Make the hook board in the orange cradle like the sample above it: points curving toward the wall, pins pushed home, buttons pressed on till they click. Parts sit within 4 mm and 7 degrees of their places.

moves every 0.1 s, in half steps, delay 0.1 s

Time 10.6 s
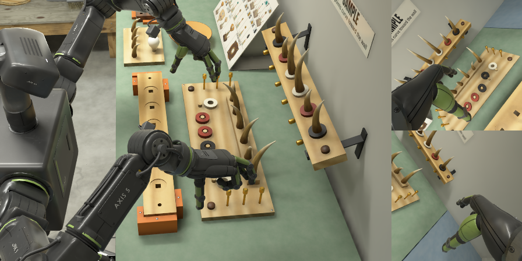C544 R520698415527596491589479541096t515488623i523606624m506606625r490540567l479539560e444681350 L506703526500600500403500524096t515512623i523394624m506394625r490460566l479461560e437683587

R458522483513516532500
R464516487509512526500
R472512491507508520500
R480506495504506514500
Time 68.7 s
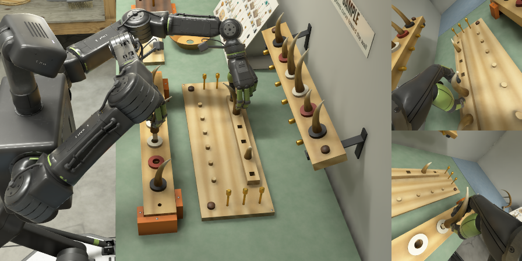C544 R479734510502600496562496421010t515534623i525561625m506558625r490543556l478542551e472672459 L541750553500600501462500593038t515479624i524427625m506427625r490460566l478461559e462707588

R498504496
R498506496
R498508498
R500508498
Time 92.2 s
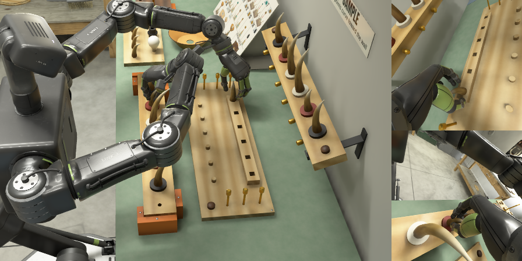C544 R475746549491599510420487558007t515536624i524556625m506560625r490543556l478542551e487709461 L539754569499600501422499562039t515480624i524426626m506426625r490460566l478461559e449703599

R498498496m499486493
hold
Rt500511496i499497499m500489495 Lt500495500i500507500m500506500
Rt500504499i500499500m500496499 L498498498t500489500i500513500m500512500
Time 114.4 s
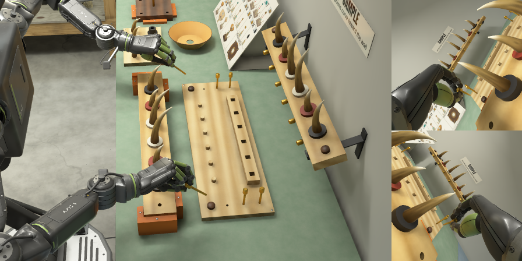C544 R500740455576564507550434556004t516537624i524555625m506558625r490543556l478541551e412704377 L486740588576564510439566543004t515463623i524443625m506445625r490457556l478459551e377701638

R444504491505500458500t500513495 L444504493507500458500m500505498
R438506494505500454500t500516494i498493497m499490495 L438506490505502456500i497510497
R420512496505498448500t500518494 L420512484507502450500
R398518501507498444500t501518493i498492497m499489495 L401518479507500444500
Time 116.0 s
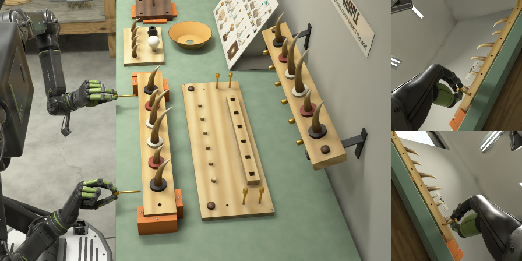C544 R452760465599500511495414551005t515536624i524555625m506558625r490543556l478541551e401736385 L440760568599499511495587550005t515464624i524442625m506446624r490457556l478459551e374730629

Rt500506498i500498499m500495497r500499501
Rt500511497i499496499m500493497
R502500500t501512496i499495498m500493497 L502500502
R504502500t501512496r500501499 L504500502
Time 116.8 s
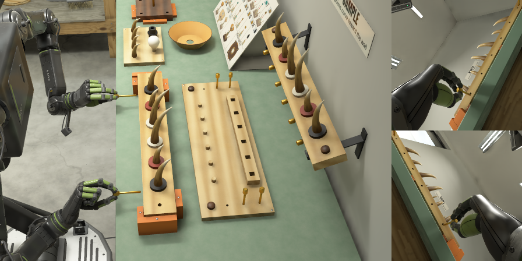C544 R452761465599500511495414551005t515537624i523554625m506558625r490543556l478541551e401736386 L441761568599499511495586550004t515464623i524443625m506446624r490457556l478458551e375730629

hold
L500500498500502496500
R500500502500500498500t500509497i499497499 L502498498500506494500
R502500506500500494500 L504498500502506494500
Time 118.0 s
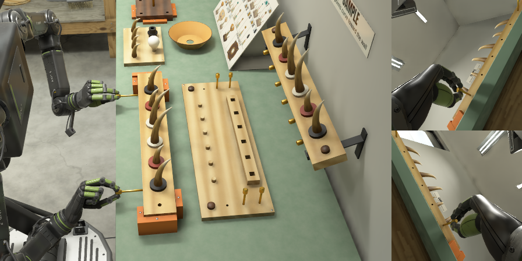C544 R454761466599496510492414551005t515536624i523555625m506558625r490543556l478541551e402738387 L443760568600494507501586551004t515464623i524443625m506446624r490457556l478459551e376731629

R504500500 L506498500
R502498500 Lt502491497i498509497
hold
hold
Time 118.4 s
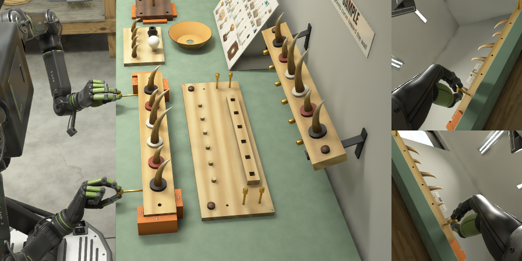C544 R455761466599496510492414551005t515536624i523555625m506558625r490543556l478541551e402738387 L444760568600494507501586551004t515463623i524443625m506446624r490457556l478459551e376731629

L500500500
R506500502 L504500500
R520500503e514498506 L514498502
R534498503 L526498503
R544498505 L536500503
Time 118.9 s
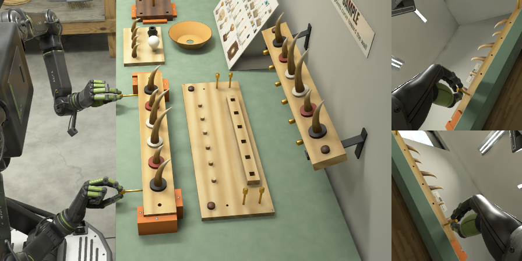C544 R457761466599496510492414551005t515536624i523555625m506558625r490543556l478541551e404738388 L445760568600494507501586551004t515464623i525443625m506446624r490457556l478459551e377731628

R546500505 L538500503
R538500503 L538498505
R528500503 L532498503
R520498503 L524498503
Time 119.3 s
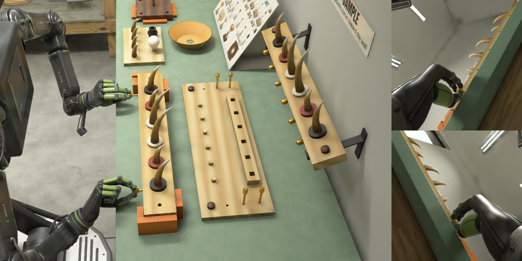C544 R466761467599496510492414551005t515536624i523555625m506558625r490543556l478541551e407738389 L453760569600494507501586551004t515464623i525443625m506446624r490457556l478459551e379732628

R514498502 L518500504
L514500502t502492498m500501500
Rt501511496i499495498 L510498500
Rt502514495i499494498m500491496
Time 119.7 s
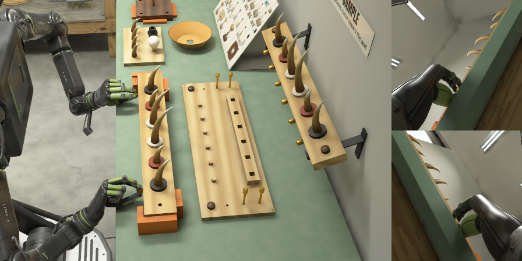C544 R468761468599496510492414551005t515536624i523555625m506558625r490543556l478541551e408738390 L457760570600494507502586551004t515463623i525443625m506446624r490457556l478459551e381732627

Rt502516494 Lt503490497i497510496m500502499
Rt502517494i498493497m500490495 Lt503488496
Li497511496m500503499
Rt501509497i499496499m500494498 Lt502493498i499506498m500501500
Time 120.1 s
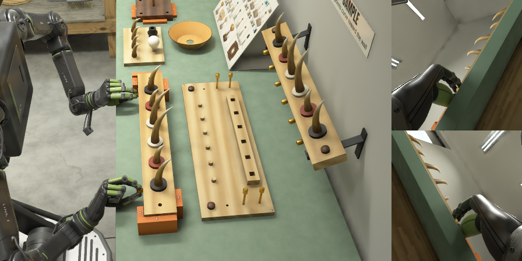C544 R468761467599496510492414551004t515537623i523554625m506558625r490543556l478541551e408738390 L457760570600494507501586551004t515464624i524443625m506446624r490457556l478459551e381732627

Rt500501500i501500500m500499500 Lt500499500i500501500m500501500
R502500500t500498500i500502500m500502500 L504500500t500502500i500498500m500498500
Rt500496500i500504500m500504500 L502500500t500504500i500496500m500495500
R496498498t500493500i500511500m500507500r500499502l500499501 L496500500t500508500i500492499m500489500r500501502l500501501
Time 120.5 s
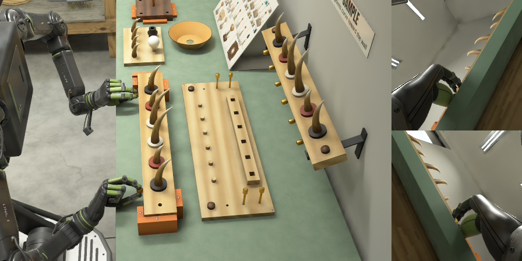C544 R468761467599496510492414551007t515535624i524555625m507559625r490543556l478541551e408738390 L457760570600494507501586551006t515465624i524442626m506446624r490457556l478459551e381732627

R482498496t500492500i500511500m500508500r500498503l501499503 L480498499i500491499m500488500r500502503l500501503
R460494493t500496500i500507500m500504500r500497504l501498506 L456492497i499495500m500492501r500503504
R434482486500498502500r500499506 L428480498498500502500m500498501r500501506l501501506
R433460476500500504500r500500504 L430458508498500504500r500501505
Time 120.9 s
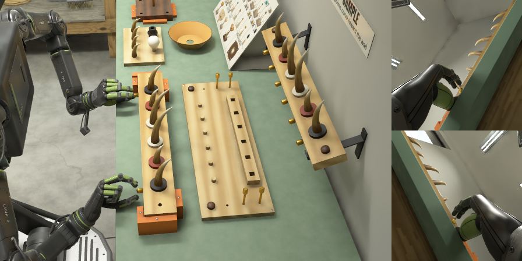C544 R464761467599497510492414551024t515528624i524566625m507567625r490541559l478540554e406738389 L453760570600494507501586551024t515472624i524433625m506433625r490459559l478460554e379731628

R461436465500500504500r500500502l500500502 L463432527498500506500r500500504
R509428460500500506500r500500502 L511426544498500506500l500500502
R563440462500500506500l501500502 L561442552498500506500r500500502
R597458469498500510500r500500502 L595460550498500510500
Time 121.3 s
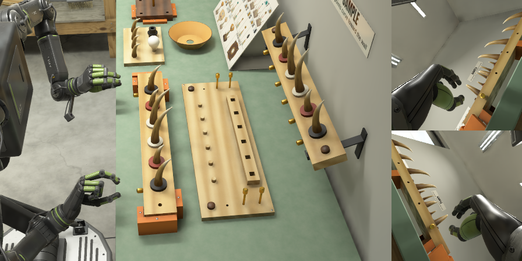C544 R456749460600501510495414551024t515528624i524566625m507566625r490541563l478539558e401726380 L445748575600499508497587549024t515473624i523433625m506434625r490460565l479460559e372718634

R611466477498500516500r500500502 L609468545494500518500
R614472485497500528500l500500501 L613474539491500530500
R614478493495500542500 L615480531489498542500
R604482499495502550500 L609484523487496548500
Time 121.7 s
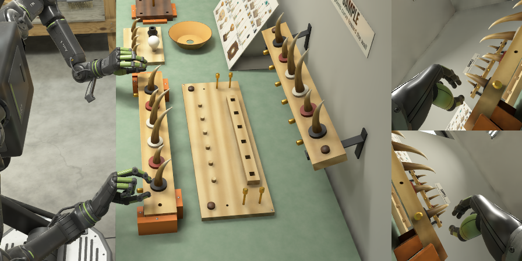C544 R479742455599514510507415553024t515528624i524566625m507566625r490541566l479539559e404715377 L468741585599513507485587546024t515473624i523433625m506434625r490460566l478460559e373710636

R586486506495502550500 L594488514487496550500
R574490508495500548500e530478503 L584492508487496548500e534488499
R564492510495498544500e536478507 L574494504489496544500
R554494511497498538500e538482511 L564494502491496540500
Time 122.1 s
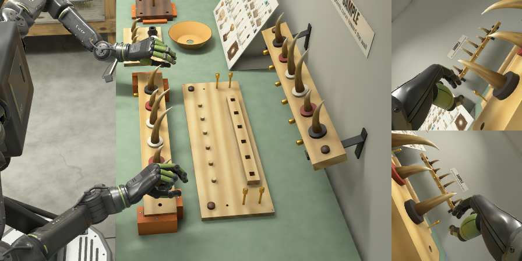C544 R499740455587549507537425555024t515528624i524566625m507566625r490541566l479539560e409710377 L489740589587548508453580537024t515473624i523433625m506434625r490460566l478460559e379707637

R548496511497500536500 L558496503493496536500
R548496509495500536500 L558496501493498534500
R548496511497498536500 L560496500491496534500
R550496509497500536500 L560496502493494536500
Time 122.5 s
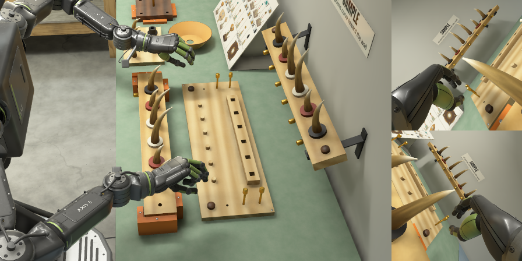C544 R511740457570571506556440557024t515528624i524566625m507566625r490541566l479539560e418705380 L503740590570571506431565531024t515473624i523433625m506434625r490460566l478460559e390705635

R550496509497500536500 L560496502493494538500e577438478
R548496509497500534500 L558494503493496536500
R546496507497500532500 L556494503495494532500
R542498507497500532500 L552496505497494532500
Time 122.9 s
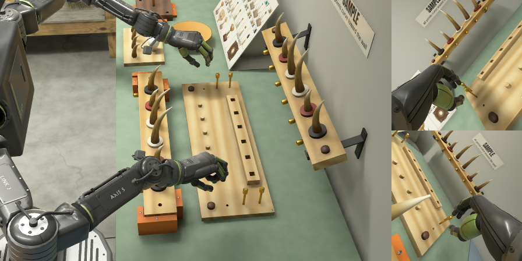C544 R522740459549587505569458558024t515528624i524566625m507566625r490541566l479539560e431696386 L516740590548588504414545525024t515473624i523433625m506434625r490460566l478460559e406693630

R544494507497500532500 L552494507497494532500
R544496507497500530500 L552494505495492530500e571474444
R544502507497500530500e551500557 L552500503495492530500e565510444
R542506509497500530500e552516563 L548508501497494528500e568522438
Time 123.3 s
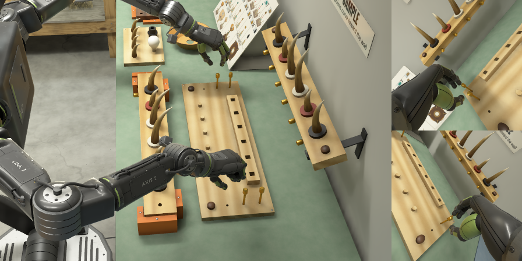C544 R531740460527596502577477559024t515528624i524566625m507566625r490541566l479539560e442688396 L527740592525597503405524519024t515473624i523433625m506434625r490460566l478460559e421682619

R542508511497500530500 L548508501497496528500e572524424
R536512509497500526500 L542510501497496524500e568526418
R524520505498500518500 L528520499498496518500
R510520502498500510500 L514520502500498510500
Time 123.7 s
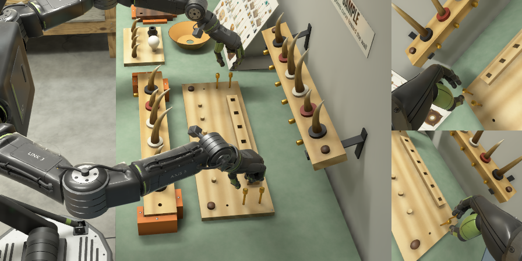C544 R540743462505600500580496560024t515528624i524566625m507566625r490541566l479539560e452690411 L537743592504600501401504516024t515473624i523433625m506434625r490460566l478460559e436687604

R502508500 L502508502
R498498500500500500500
R496496500
hold
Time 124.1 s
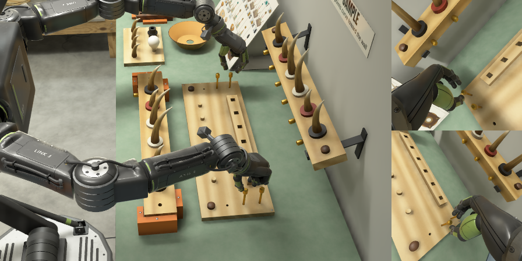C544 R542746462500600500580500560024t515528624i524566625m507566625r490541566l479539560e455692415 L539746592499600501401499515024t515473624i523433625m506434625r490460566l478460559e440690598

hold
hold
L494496498
R496496500
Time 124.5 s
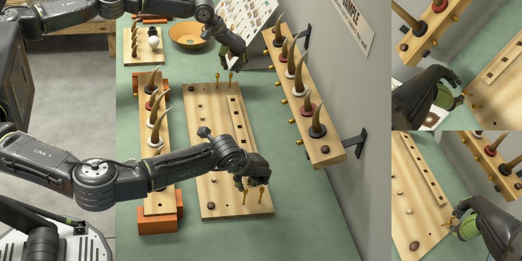C544 R542746462500600500580500560024t515528624i524566625m507566625r490541566l479539560e455692415 L539746592500600501401499515024t515473624i523433625m506434625r490460566l478460559e440690598

hold
hold
L496498498
R496498498
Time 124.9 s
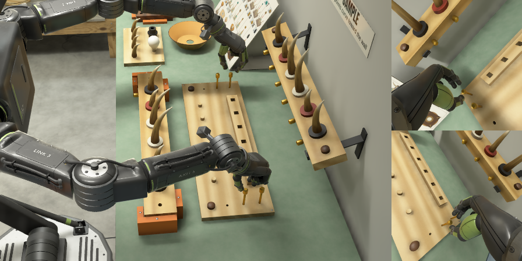C544 R542746462500600500580500560024t515528624i524566625m507566625r490541566l479539560e455692415 L539745592500600501401500515024t515473624i523433625m506434625r490460566l478460559e440690599

R494506498 L492506498
R492514498500502498500 L488514496
R492520498 L490520496
R494520498 L494520500
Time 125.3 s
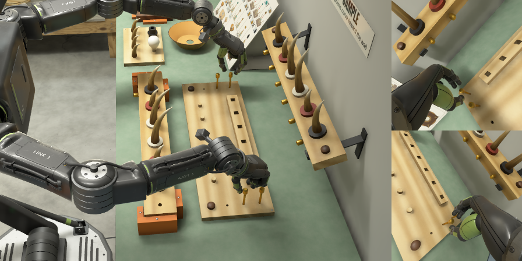C544 R541748462501600500581500559024t515528624i524566625m507566625r490541566l479539560e454693414 L538748591500600501401500515024t515473624i523433625m506434625r490460566l478460559e439690600

R498514500 L496512500
hold
hold
hold
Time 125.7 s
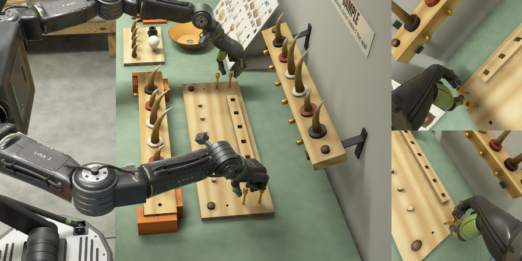C544 R541751462501600500581500559024t515528624i524566625m507566625r490541566l479539560e454694414 L538750591500600501401499515024t515473624i523433625m506434625r490460566l478460559e439692600

hold
hold
R496496500
L496496500
R496496500
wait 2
R496498500t500503500i500497500m500496500 L496500500t500497500i500504500m501505500
R496500500i500497501m500498500 Lt500490500i500510500
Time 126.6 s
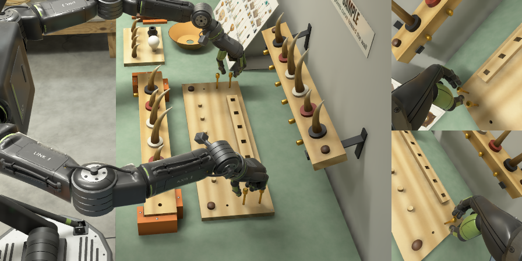C544 R541751462501600500581500559024t515528624i524566625m507566625r490541566l479539560e454694414 L538750592500600501401500515024t515473624i523433625m506434625r490460566l478460559e439692600

Rt501509498i499497499m499496498r500500499l500500499 L496500500i500505500m500505500
R498500500t500502500i500497500m500496500r500499500l501500500 L496500498t500497500i500505500m500505500
R498500500t499501501i500496500l501500500 Lt500499500i500501500m500502500
Rt499500501i500498501m500497501l500500501 L496500500t502488496i499508498m500506497r500500499l501500499
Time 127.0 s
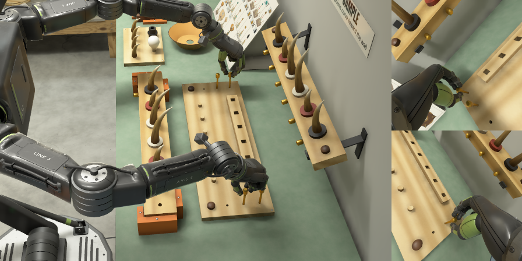C544 R541751462501600500581500559013t516534623i523562624m506562624r490540566l479539559e454694413 L538751592500600501401500515010t515465624i524440625m506440626r490460566l478460559e439692600

R496500500t500502500i500496500m500496500 L496500500t503475490i498512495m499510495r500500497l501500497
Rt500504500i500496500m500497500 L498500498t502481492i498509496m499508496
R498500500t501511497i499495498m500495498r500501499l500500499 Lt502480492i498510496m499509496r500500497l500500497
Rt503525490i498489495m499489494r500500497l501500497 Lt502482493i498509497r500500497
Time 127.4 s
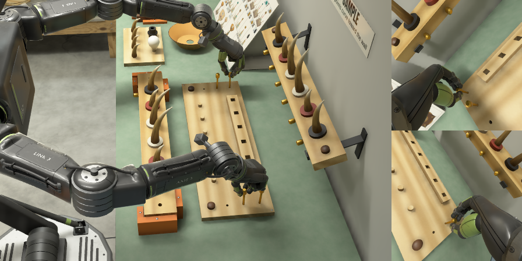C544 R541751462501600500581500559009t515534624i524558625m506558625r490540566l479539560e454695413 L538751592500600501401500515005t515462623i524443625m506441625r490460564l479460557e439692600

Rt504532484i497485493m499485492 Lt502483493m500509496r500500497l500500498
R496496500t503528486m499486492r500500497l501500497 L496496500t502484494m500508496r500500497l501499498
R496482500t503527487r500500497l501500497 L494484500
R492464498500500498500t503526488i498486494r500500497 L494464500r500499497l500499498
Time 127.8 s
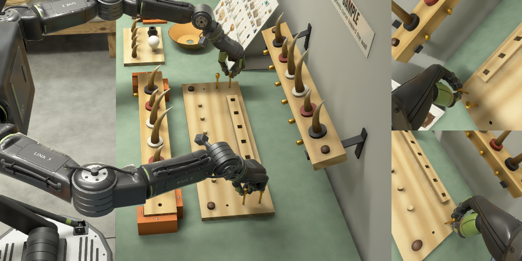C544 R541752462501600500581499559005t516538623i523558625m507557625r491540563l479539557e454695414 L538751592500600501401500515005t515462623i523443625m506441625r490460560l479460554e439692600

R474448495500500486500t502524489i498487495m499486493r500500497l500500498 L492434500502500498500t502485494i499508497l500500498
R452444491501500472500t502522491m499487494r500500497l500500498 L486414498502500496500t502486495m500507497l500500498
R440460488505500464500t502520492i497489496m499490495l500500498e442478419 L474418499502502490500i498507497r499499499l500499499e471450533
R434482488505500462500t502518493r499501498l500501498 L462434499502504484500e457454549
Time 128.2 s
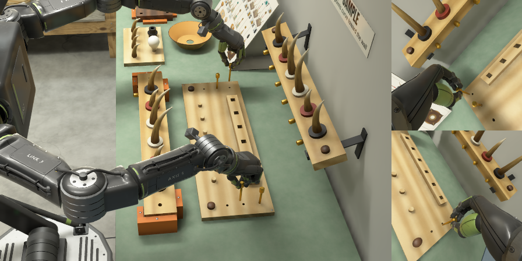C544 R536743461512599500580491559004t516538623i525558625m506556624r491540559l479539554e448690404 L537739592501600502401501515004t515462623i524444625m506441625r490459557l479459552e437686603

R432494492505500460500t501516494i497490497m500492496 L458446503502504482500t502485494i498508497m500509496r500499499l500499499e449468553
R432498496505498460500t501515494 L448460505503504478500
R434500496505498460500t501514495m500493497r500501499l500501499 L434474506503504472500
R436500492505500460500t501514495i498491496e431574456 L424480504503506468500t502484494i498509497r499498499
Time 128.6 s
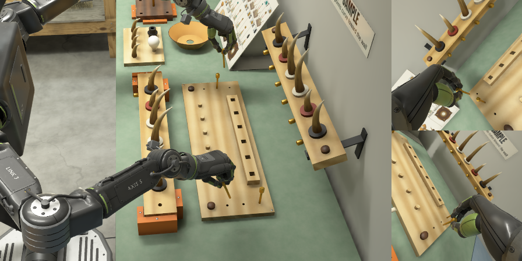C544 R523740459541591503573465559004t516538623i524558625m506556624r490540558l479540552e434692388 L528727592515599504403514518004t515462623i524444625m506441625r490458556l478458551e424677616

R438500490505500460500t501513495m499494497r500501499l500501499 L424484502503506468500
R442500487505500460500t501513495r500502499 L426488500505506468500t502481492i498510496m499511495
R444500489505500462500m500494497 L426494500505506468500t503480492i498511496m499512495
R444502489503500462500t501517493i498490496m500493496 L428492500505506468500e415562540
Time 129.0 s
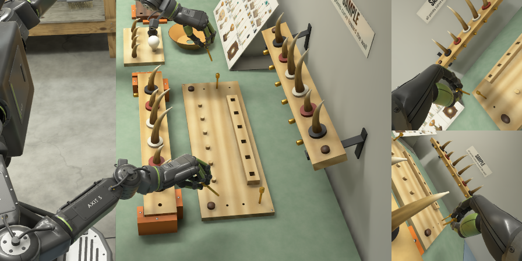C544 R510740457566575507559443557004t515537623i524558625m505556624r490542556l478541551e418705380 L513724593540592506410537522004t515462623i524444625m506441625r489457556l478458550e404679630

R444504489503500462500t502519492i498489496m500491496e448530485 L428492504507506468500t502481492i497509496m500511495e415566532
R442504489505500460500t502520492i498488496e450532489 L426492506507504466500t502483493e411556522
R442504489505502460500m500491495 L426492504507504466500t502485494i498507497m500509495
R440504492505502462500i497488495 L428496502509504468500t502486495m500509496
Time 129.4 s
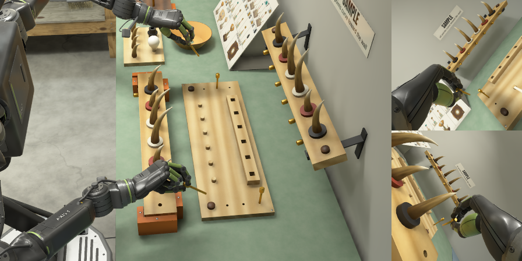C544 R498740455584553509540427556004t515538623i524558625m506556625r490543556l478541551e407711376 L498722594562578508423558528004t514462623i523445625m506441625r489457556l478458550e385692637

R440506496503500466500t501517493i497489495m500492495 L434498498509504470500
R442510495503500468500t501516494i497490496m499492496 L436502496507504472500
R442510495503500468500t501515494 L436504494507504472500i498507498
R432512500503502470500t501516494 L432512484507504472500
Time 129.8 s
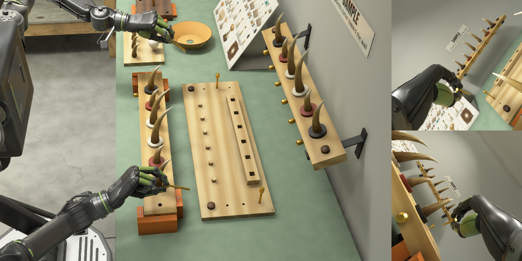C544 R485740455595529510520418554004t515538623i524558625m506556624r490543556l478541551e401713375 L484721594578562510439572533004t514462623i524445625m506441625r489457556l478458550e368694638

R422518506503502474500 L427520474509504470500
R416522512503502476500t501517493i498488495 L423528466509504468500t502487495i498506497
R409528522502502482500 L419542454507504468500t502488496m499508497
R405534536500502490500 L418554442507502470500i499505498
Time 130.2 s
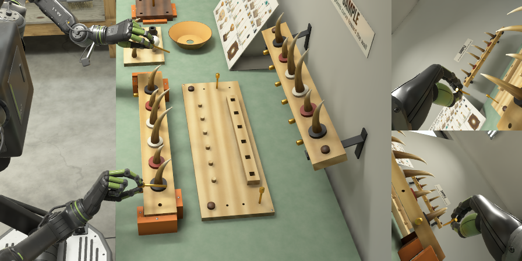C544 R468742456599509511502414551004t515538623i523558625m505556624r490543556l478541551e398719377 L468725589590542511458581540004t514462623i524445625m506441625r489457556l478458550e360693638

R413538558500502494500t502518493 L422562436507502474500t502487496i499506498m500509496
R428540578500500496500 L428566432507502476500t502486495i499507498
R448540595500500496500 L434570430507500476500e576596486
R465538605 L440572426507500478500e569614470
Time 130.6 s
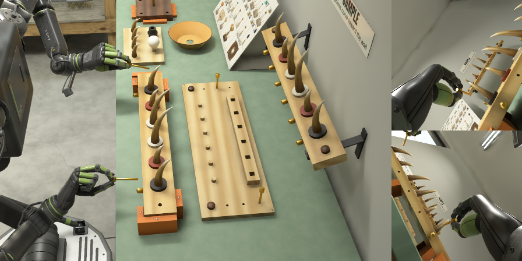C544 R449750469599503511497414551004t515538623i524557625m505556624r490543556l478541551e393734383 L450737575597521511476586545004t515462623i524445625m506441625r489457556l478458550e371703638

R477534609500500498500 L450574421507500480500t502488496i498506498m500508496
R487530606500500498500 L464574417508500482500t501490497i498505498
R499528598500500498500 L486570416506498484500m499507497
R508524584 L506560426504498488500t501491497i498504498
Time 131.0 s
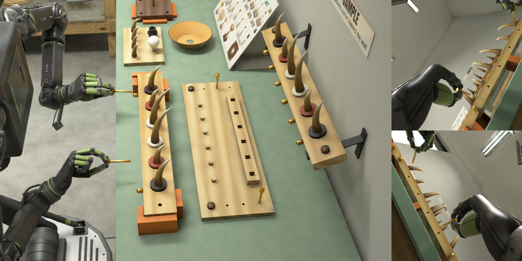C544 R443757492599501510495414551004t515538623i524557625m505556624r490543556l478541551e390755401 L439752559599505511490587549004t515462624i524445625m507441625r489457556l478458550e385728629

R517514556 L523538453
R521506529 L525518479502500500500
R512502512 L516506492t502490497
Lt502488496i499506498m500508496
